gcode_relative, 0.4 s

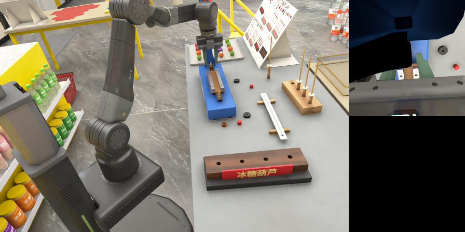R 646 1 110, 0 -1 -100, 72 -69 1, 37. Base. Camera -206 -726 664, 50 63 -60, 70 -70 -15

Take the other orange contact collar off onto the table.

G91 G1 X0.1 Y0.5 Z-21.7
